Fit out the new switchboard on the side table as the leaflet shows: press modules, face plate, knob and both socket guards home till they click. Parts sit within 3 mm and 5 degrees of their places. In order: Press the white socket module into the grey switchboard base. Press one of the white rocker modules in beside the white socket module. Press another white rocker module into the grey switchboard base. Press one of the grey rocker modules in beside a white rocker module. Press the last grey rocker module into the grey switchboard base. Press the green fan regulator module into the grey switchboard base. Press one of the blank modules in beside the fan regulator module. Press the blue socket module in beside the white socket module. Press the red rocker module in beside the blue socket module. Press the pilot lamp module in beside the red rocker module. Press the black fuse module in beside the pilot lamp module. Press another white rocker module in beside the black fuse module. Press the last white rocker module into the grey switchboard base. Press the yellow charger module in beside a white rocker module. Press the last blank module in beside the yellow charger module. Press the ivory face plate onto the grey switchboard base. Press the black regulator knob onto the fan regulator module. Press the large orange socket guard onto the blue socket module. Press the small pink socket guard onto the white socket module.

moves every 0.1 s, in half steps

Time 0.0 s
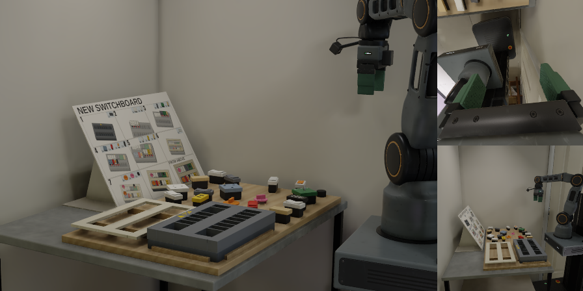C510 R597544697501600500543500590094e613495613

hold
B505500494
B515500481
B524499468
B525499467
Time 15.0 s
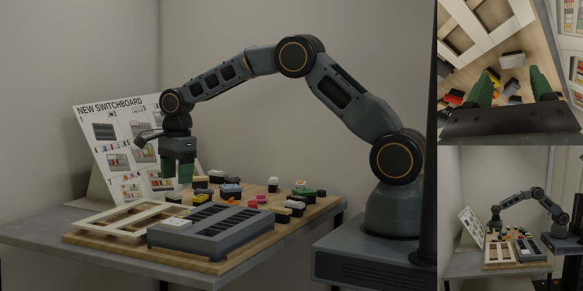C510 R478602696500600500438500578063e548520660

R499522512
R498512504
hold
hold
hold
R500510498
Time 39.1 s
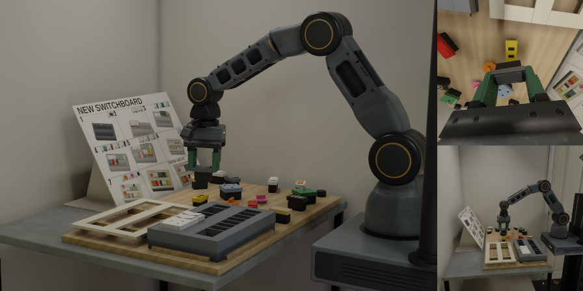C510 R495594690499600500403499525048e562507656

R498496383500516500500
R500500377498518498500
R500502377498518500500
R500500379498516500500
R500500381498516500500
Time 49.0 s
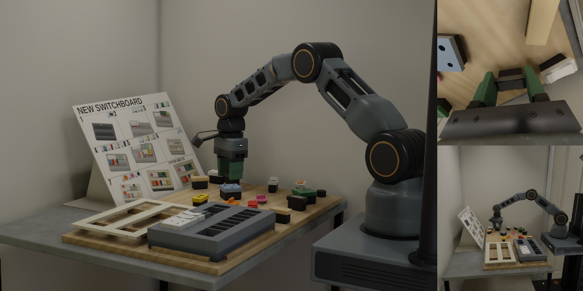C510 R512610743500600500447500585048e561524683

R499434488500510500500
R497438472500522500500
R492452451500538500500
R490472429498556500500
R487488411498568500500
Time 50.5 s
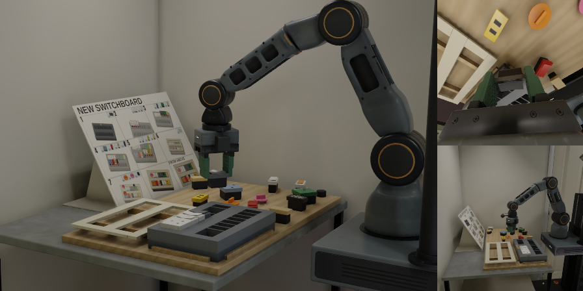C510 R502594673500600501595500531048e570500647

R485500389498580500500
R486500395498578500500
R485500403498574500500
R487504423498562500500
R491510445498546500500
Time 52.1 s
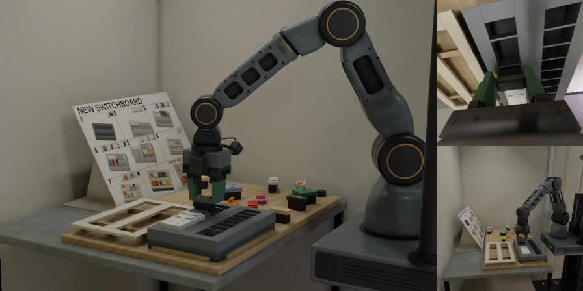C510 R497600642500600500587500450048e567501637

R500516500
R500518500
R500518500
R500518500
R500518500
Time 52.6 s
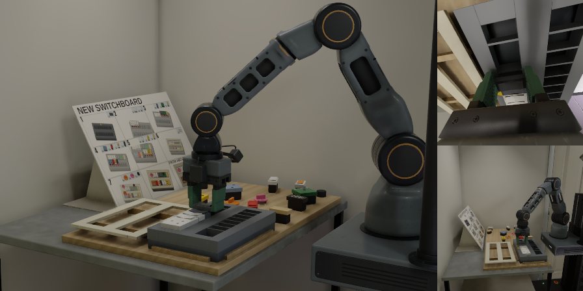C510 R497605642500600500587500450048e564502637

R500514500
R500512500
R500516500
R500518500
R500520500
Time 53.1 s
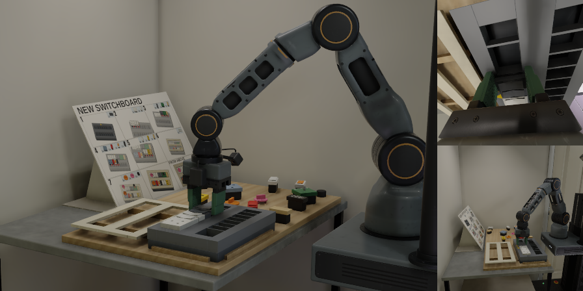C510 R497606642500600500587500450048e563503637

R500518500
R500518500
R500520500
R500524500
R500528500
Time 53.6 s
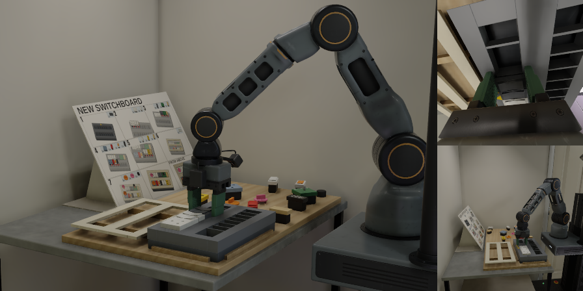C510 R497607642500600500587500450048e562503637

hold
R500526500
R500516500
R500506500
R500502500
R500500500
hold
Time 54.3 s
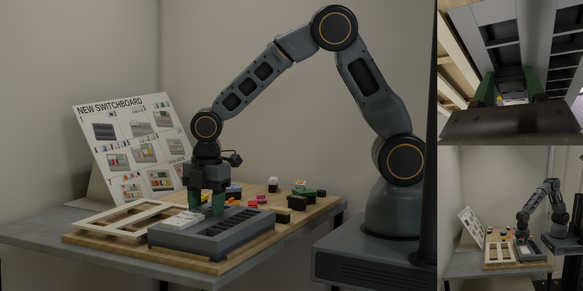C510 R497607642500600500587500450048e563503637

hold
R500498500
R500496500
hold
hold
hold
R500500500
hold
hold
hold
R500500500500500500515
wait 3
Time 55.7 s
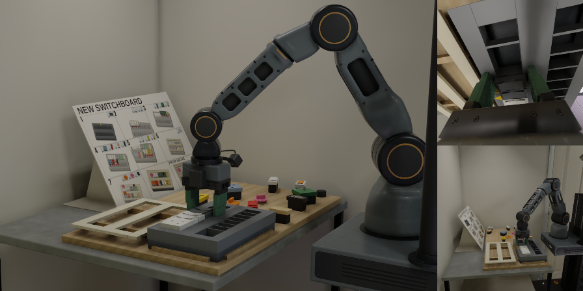C510 R497607642500600500587500450062e563503637

hold
hold
R502496500
R502488500
R502478504
R505468507500502500500
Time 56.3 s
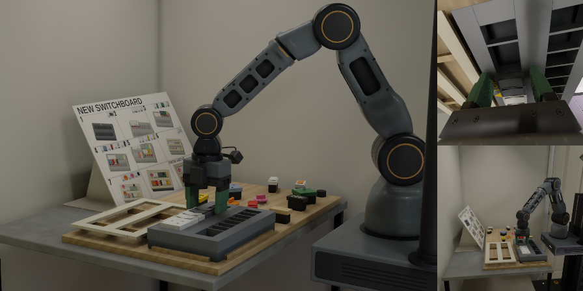C510 R497604642500600500587500450063e564502637

R514466516500506500500
R530474533500510500500
R548488551500516500500
R565496569500520500500
R576498584500522500500
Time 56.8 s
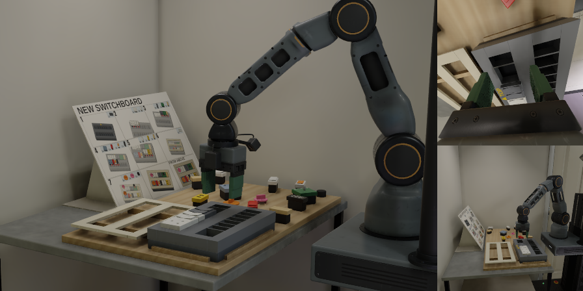C510 R508599653500600500580500440063e575498640

R581500589500524500500
R583500591500524498500
R583500591502524498500
R583500591502524500500
R583500591502524500500
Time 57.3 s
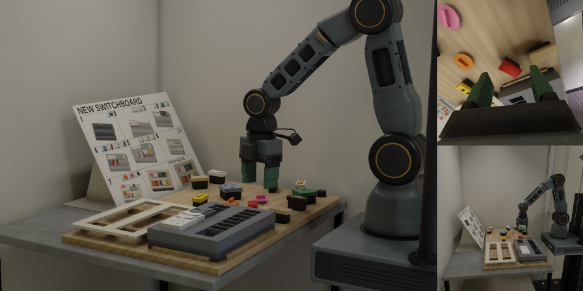C510 R531599677499600499564500423063e587495643

R585502593502524498500
R585502593502524498500
R581502587502524498500
R572504580502522500500
R558510566502518500500
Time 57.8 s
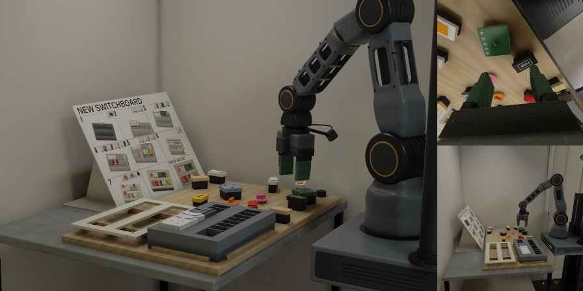C510 R554599701499600500545500411063e592495648

R542520547502514498500
R526526529500508498500
R510522515
R503514506
R500506502502500500500
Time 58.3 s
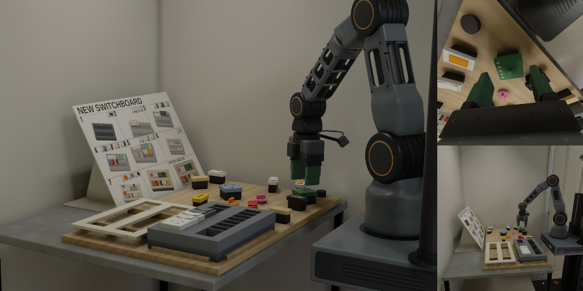C510 R560604708500600499539499408063e590496654

hold
hold
R502508500
R504518500
R502526500
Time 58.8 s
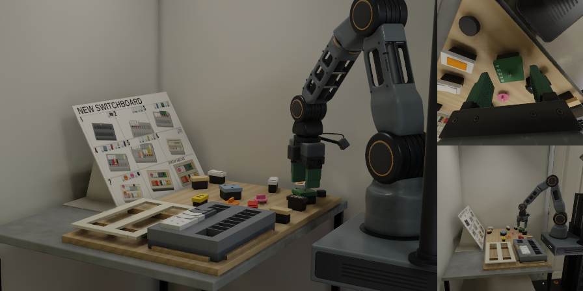C510 R560607708500600500539500408063e590497655

R500528500
R500524500
R500518500
hold
R500502500
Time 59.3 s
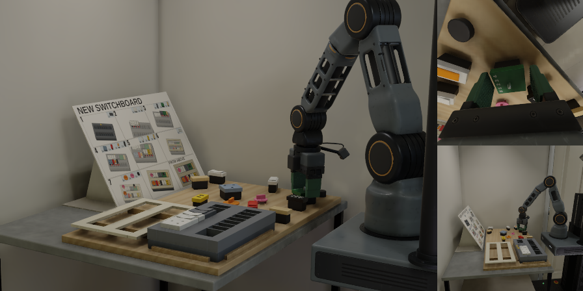C510 R561612708500600500539500408063e588498659

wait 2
R500500500500500500460
R500500500500500500460
R500500500500500500460
hold
R500500500500500500460
R500500500500500500460
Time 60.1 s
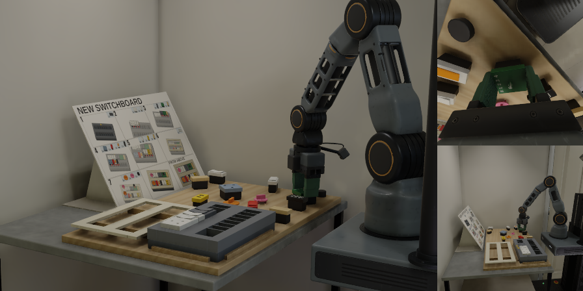C510 R561612708500600500539500408049e588498659

R500500500500500500490
R500500500500500500490
R500494500500500500490
R500484500
R500468500
R500448498
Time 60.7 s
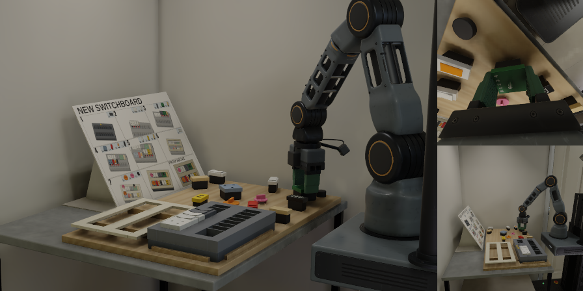C510 R561609708500600500539500408048e589497657

R493438491500498500500
R482438480500494500500
R464450464500488500500
R447468446498482500500
R433486431498478500500
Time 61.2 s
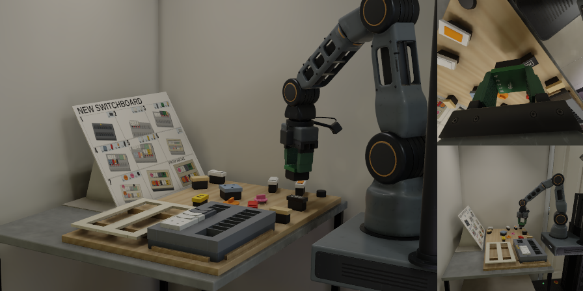C510 R553594700500600500547500412048e594494645

R422496421500476500500
R415500413500474500500
R415502411498474500500
R415502411498474500500
R415500411498474500500
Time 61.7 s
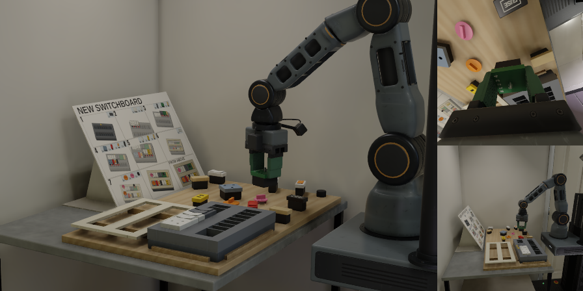C510 R530594677501600501567500425048e589494642

R415500411498474502500
R415502411498474502500
R420502417498474500500
R427502426498476500500
R440506439498480502500
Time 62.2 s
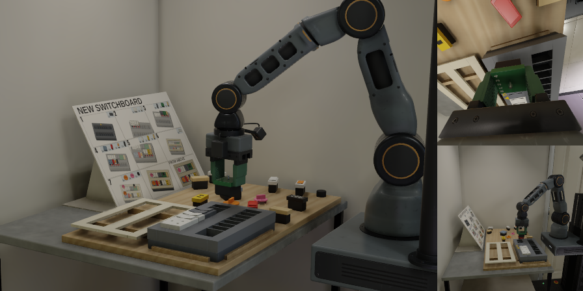C510 R508594655501600501583500444048e577497640

R459512457498486502500
R475514475498490500500
R487512489
hold
R500502500
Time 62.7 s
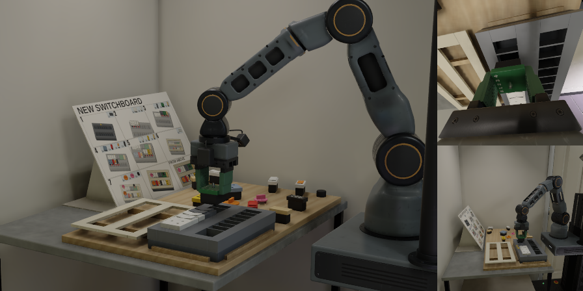C510 R501596648500600500587500450048e571499639

hold
hold
hold
R500506502
R498512502
R498516502500502500500
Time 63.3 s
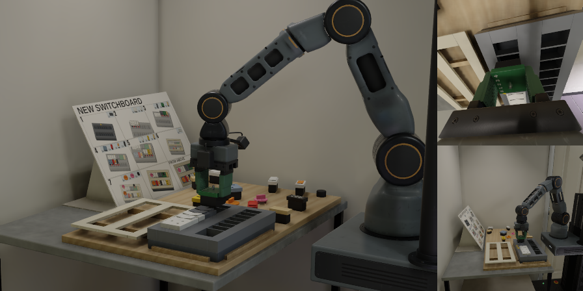C510 R501598648500600500587500450048e570500639

R500516500
R500516500
R500516500
R500518500
R500518500
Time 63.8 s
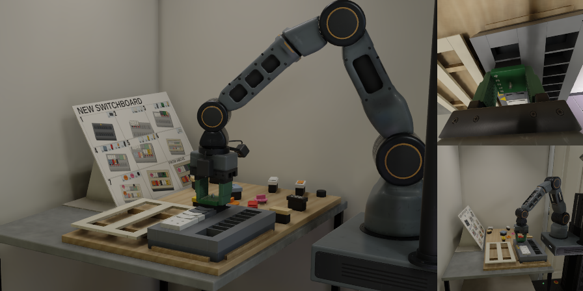C510 R501603648500600500586500450048e568501639

R500516500
R500514500
R500512500
R500508500
R500506500
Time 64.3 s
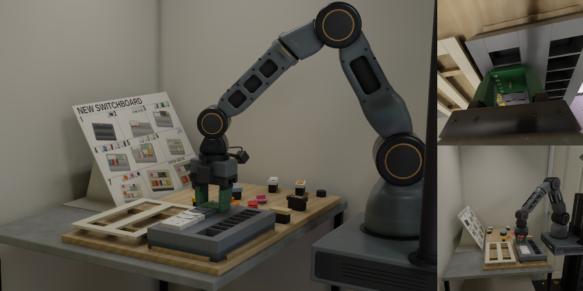C510 R501607648500600500586500450048e566502639

R500506500
R500508500
R500512500
R500516500
R500520500
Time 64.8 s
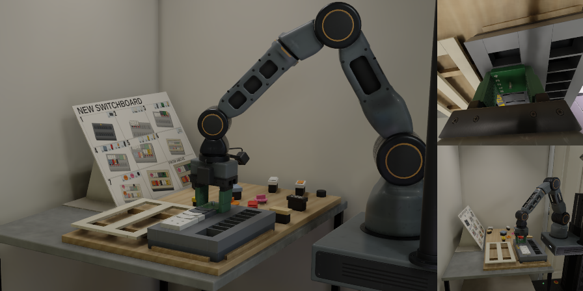C510 R501607648500600500586500450048e565502640

R500524500
R500526500
hold
R500524500
R500514500
R500502500
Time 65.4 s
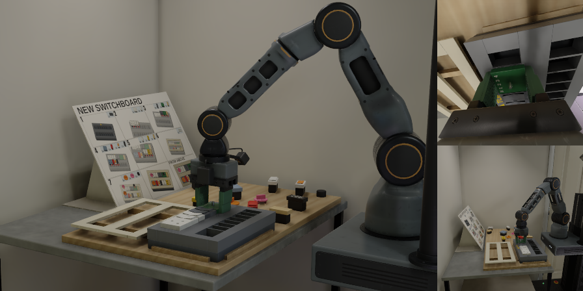C510 R501607648500600500586500450048e565502640

R500498500
R500496500
hold
hold
R500496500500500500515
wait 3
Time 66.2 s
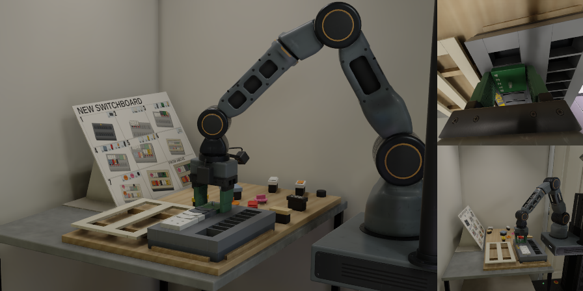C510 R501607648500600500586500450059e566502639

hold
hold
R500498500
R500490500
R502478502
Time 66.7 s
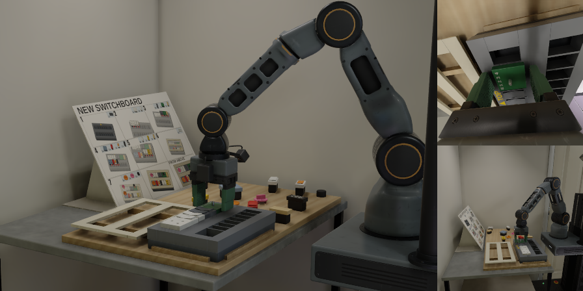C510 R501605648500600500586500450063e566502639

R508468503
R519468508
R538478516
R559488525500502500500
R580494533
